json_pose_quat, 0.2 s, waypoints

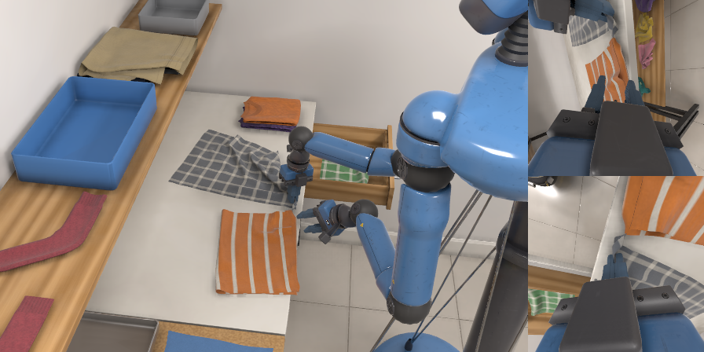R 589 -40 782, 3 6 -100, 46 88 7, 3. L 467 58 817, 80 4 -59, -59 -2 -81, 38. Base. Camera -313 1234 2083, 49 -62 -62, -77 -64 2
{"right": {"position": [0.589, -0.040, 0.782], "rotation": [0.009, 0.238, 0.971, 0.035], "gripper": 0.003}, "left": {"position": [0.467, 0.058, 0.817], "rotation": [0.329, -0.642, 0.620, -0.310], "gripper": 0.038}, "base": [0.000, 0.000, 0.000]}

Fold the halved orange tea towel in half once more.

{"right": {"position": [0.589, -0.041, 0.782], "gripper": 0.000}, "left": {"position": [0.459, 0.047, 0.809], "rotation": [0.355, -0.651, 0.591, -0.317]}}
